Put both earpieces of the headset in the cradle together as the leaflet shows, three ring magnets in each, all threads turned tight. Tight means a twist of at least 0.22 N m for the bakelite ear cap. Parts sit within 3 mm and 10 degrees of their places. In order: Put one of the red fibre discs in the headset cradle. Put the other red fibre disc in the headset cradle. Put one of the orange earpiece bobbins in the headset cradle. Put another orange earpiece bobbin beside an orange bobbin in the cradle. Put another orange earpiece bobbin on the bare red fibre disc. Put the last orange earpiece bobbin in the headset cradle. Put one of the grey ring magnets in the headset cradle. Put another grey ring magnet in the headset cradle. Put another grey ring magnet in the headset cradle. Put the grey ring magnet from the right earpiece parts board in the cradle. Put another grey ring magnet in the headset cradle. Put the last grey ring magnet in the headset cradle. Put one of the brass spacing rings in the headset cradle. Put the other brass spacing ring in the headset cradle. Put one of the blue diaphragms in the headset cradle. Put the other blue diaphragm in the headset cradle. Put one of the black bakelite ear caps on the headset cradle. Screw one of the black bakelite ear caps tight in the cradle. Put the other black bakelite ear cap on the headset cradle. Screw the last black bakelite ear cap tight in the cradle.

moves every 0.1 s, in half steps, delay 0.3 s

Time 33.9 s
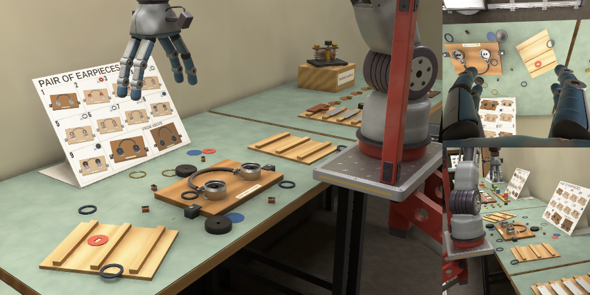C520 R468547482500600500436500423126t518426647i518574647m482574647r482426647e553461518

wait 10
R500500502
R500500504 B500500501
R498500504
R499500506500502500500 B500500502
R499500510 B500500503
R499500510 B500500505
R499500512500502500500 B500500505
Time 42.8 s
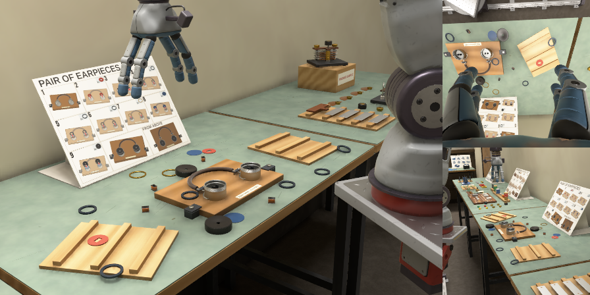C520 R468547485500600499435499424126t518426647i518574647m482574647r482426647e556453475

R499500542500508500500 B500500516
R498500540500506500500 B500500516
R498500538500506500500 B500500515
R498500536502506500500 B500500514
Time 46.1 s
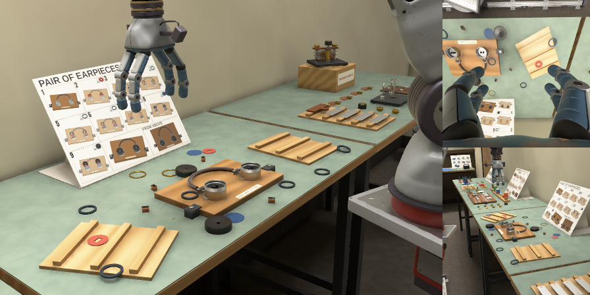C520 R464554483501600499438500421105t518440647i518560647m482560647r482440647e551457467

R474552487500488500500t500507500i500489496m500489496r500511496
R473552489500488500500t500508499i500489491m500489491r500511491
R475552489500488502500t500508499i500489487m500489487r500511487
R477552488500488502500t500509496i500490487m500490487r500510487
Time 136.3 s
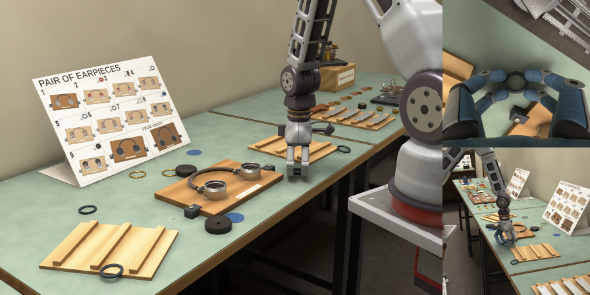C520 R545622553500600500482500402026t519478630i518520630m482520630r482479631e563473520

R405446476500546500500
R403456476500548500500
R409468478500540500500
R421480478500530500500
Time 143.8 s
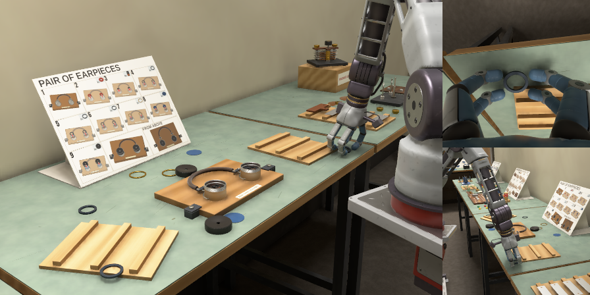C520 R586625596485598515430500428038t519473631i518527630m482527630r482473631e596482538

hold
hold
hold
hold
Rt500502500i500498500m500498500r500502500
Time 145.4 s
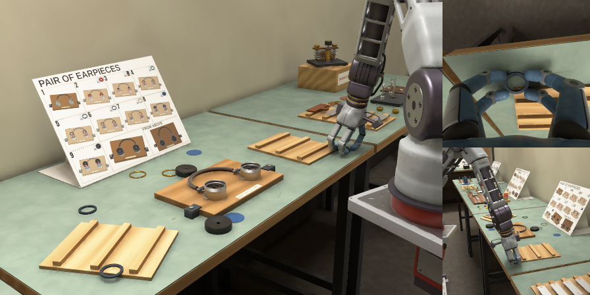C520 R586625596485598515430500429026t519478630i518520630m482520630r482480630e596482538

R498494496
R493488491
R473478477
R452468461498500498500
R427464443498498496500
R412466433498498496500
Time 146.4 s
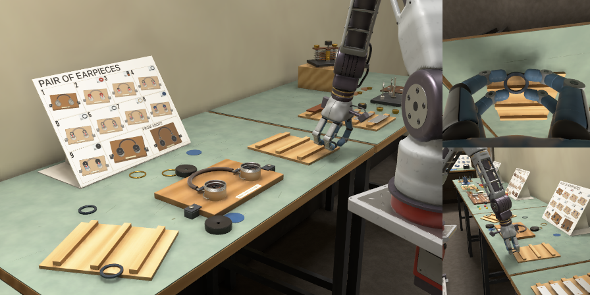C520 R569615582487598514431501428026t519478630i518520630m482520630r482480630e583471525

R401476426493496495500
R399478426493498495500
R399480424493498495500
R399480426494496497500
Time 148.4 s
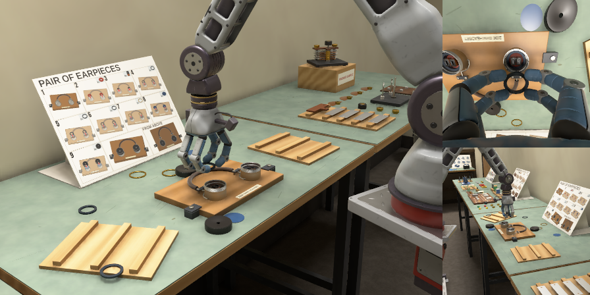C520 R488605517500600500437500423026t519478630i518520630m482520630r482480630e540468489

hold
R504502498
R508506495
R515512488
R522518482
R520526484
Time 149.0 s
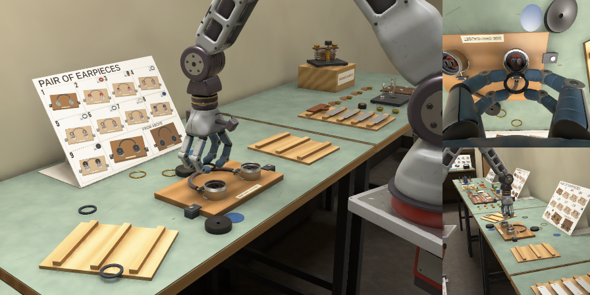C520 R489606517500600500437500423026t519478630i518520630m482520630r482480630e540468489

R515530488
R507528493
R502520498
R500512500
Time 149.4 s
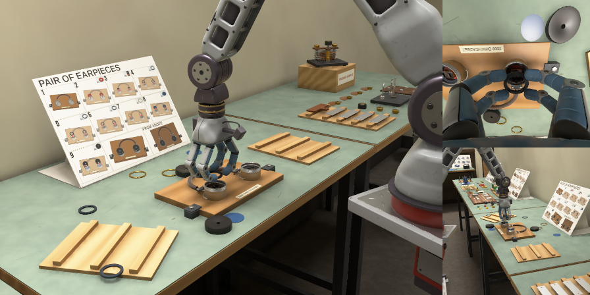C520 R493611513500600500437500423026t519478630i518520630m482520630r482480630e539469489

hold
hold
hold
R500500500i500500499m500501500r500500499
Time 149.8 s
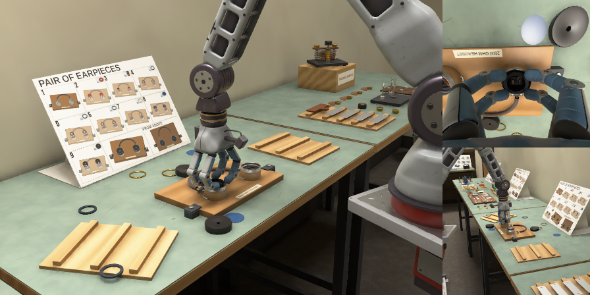C520 R493614513500600500437500423026t519478630i518520630m482520630r482480630e537471490

Rt500498500i500502500m500503500r500497500
Rt500497501i500504501m500504501r500496501
Rr500496501
hold
Rt500499500
Rm500502500
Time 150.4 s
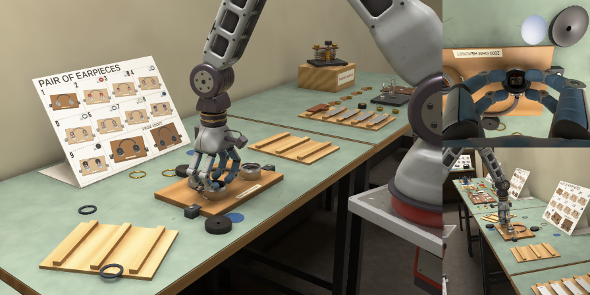C520 R493614513500600500437500423029t519477630i518522630m482522630r482478630e537471490

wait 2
Ri500501500
Rm500499500
hold
R500500500t500499500i500502500m500501500r500498500
R498494500
R492486499
R468474497
R437470495
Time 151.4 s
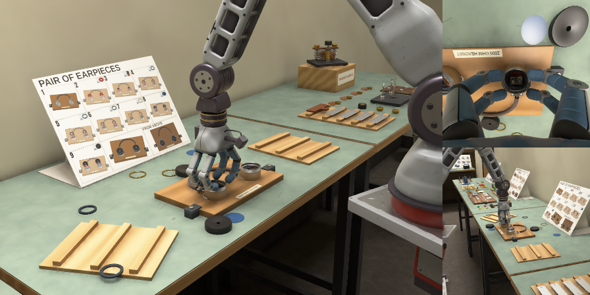C520 R493614513500600500437500423034t519475631i518525630m482524631r482476631e537471490

R405478492
R382492491
R370506490
R370514488
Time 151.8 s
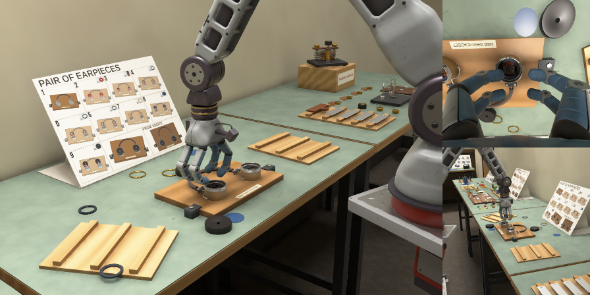C520 R483608512500600500437500423036t519474631i518526631m482526631r482474631e534472487

R370520488
R372524490
R376530491
R382532491
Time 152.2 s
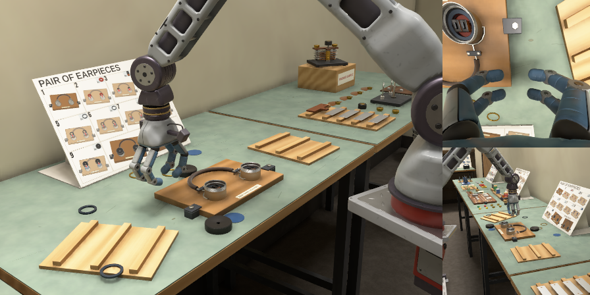C520 R456610510501600500437501423036t519474631i518526631m482526631r482474631e519486486

R400534491
R423532492
R449528497
R470522499
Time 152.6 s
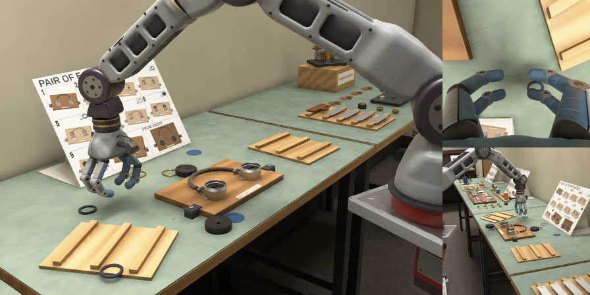C520 R429616508501600500437501423036t519474631i518526631m482526631r482474631e505506485

R486514500
R496506498
hold
R500500500
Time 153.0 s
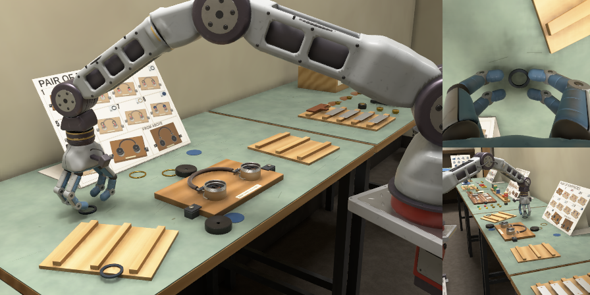C520 R420621507501600500437500423036t519474631i518526631m482526631r482474631e500515485

hold
hold
hold
R498502500
R498506498
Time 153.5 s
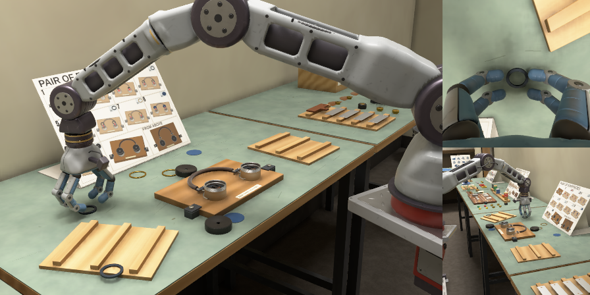C520 R419622507500600500437500423036t519474631i518526631m482526631r482474631e500516485

R498508498
R498508498
R498510500
R500510500
R500508500
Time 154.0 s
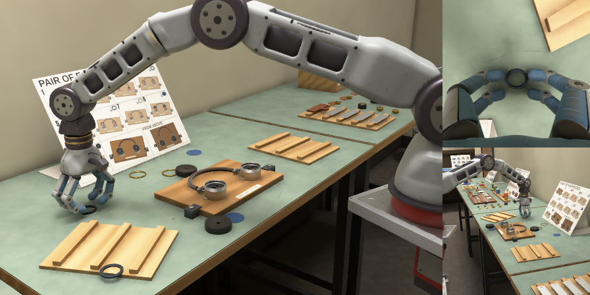C520 R419623507500600500437500423036t519474631i518526631m482526631r482474631e500517485

R500508500
R500510500
R500510500
R500508500
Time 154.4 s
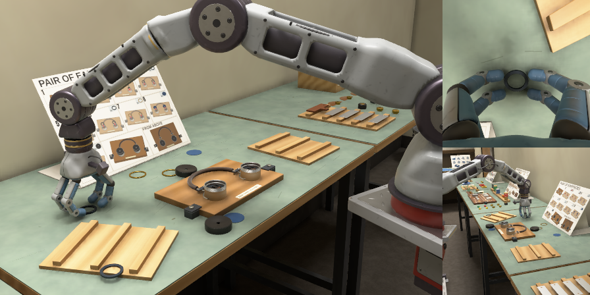C520 R419625507500600500437500423036t519474631i518526631m482526631r482474631e499518485

R500500500
Ri500500501
hold
hold
hold
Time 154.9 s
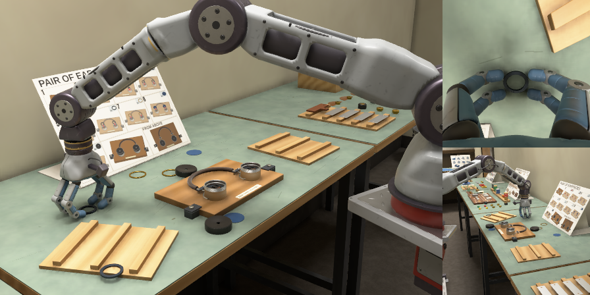C520 R419626507500600500437500423036t519474631i518526630m482526630r482474630e499519485

hold
Rt500504500i500496500m500497500r500503500
Rt500505500i500495500m500495500r500505500
Ri500495500
Rt500503500i500495500m500495500r500505500
Rm500496500r500504500
Rt500502500
Rt500499499i500498499m500499499r500502499
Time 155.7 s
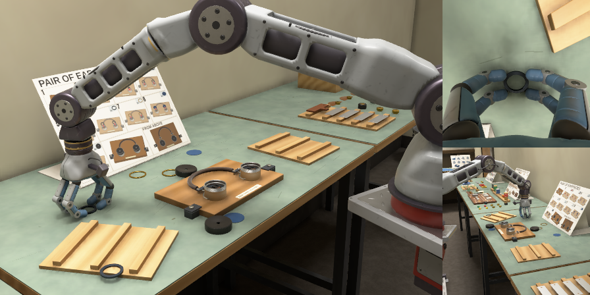C520 R419626507500600500437500423028t519478631i518522630m482522630r482478630e499519485

Rt500500499i500496498m500497498r500503498
hold
Ri500497499
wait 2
R504494502
R511486505
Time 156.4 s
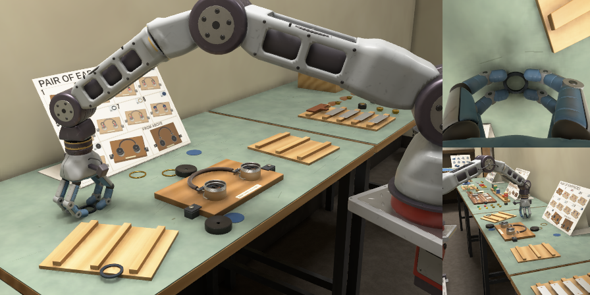C520 R419626507500600500437500423025t519479630i518520630m482520630r482479630e499519485

R530474513
R553464524
R581458538
R599460546
R608462547
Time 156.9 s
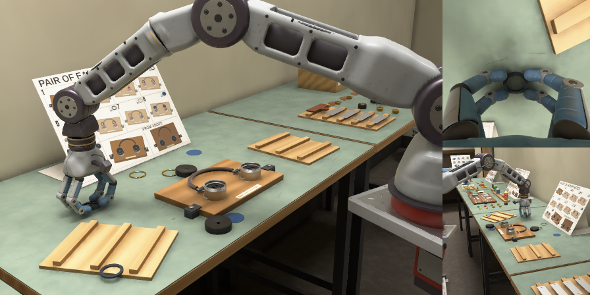C520 R423622509500600500437500423025t519479630i518520630m482520630r482479630e503510487

R610466548
R612470548
R614472548
R614474548
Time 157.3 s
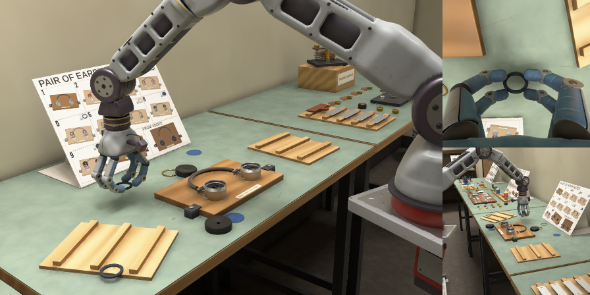C520 R445614518499600500437500423025t519479630i518520630m482520630r482479630e516491492

R614476550
R614480548
R614482548
R612484546
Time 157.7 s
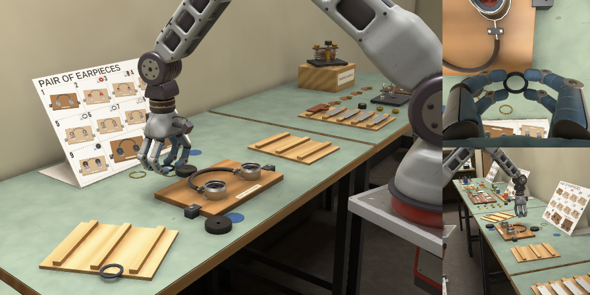C520 R469608529499600500437500423025t519479630i518519630m482520630r482479630e531478497

R607488543
R592494534
R575498528m500498500
R552504518
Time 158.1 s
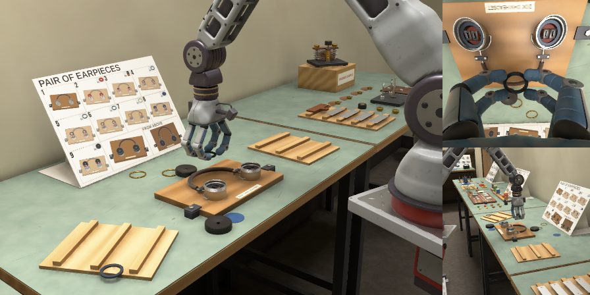C520 R491604538499600500437500423025t519479630i518519630m482520630r482479630e542472500

R533508508
R516508502m500498499
hold
hold
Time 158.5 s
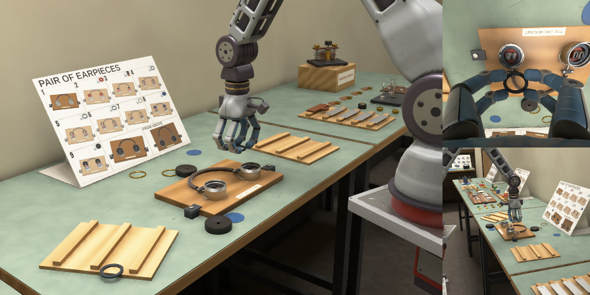C520 R508604544499600500437500423025t519479630i518520631m482519630r482479631e551468503

hold
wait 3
R504502498
R507506493
R515512486
